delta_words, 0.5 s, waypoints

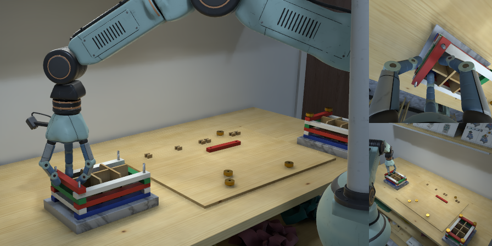R -253 417 978, -3 100 -2, 74 3 67, 39, tips 0 -28 147, 23 14 147, -24 14 146. Base. Camera 514, 0 28 96, 100 -1 0

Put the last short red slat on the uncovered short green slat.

R right 24 up 42 away 31 ccw 6 open 1t500500500i501501500m499500500
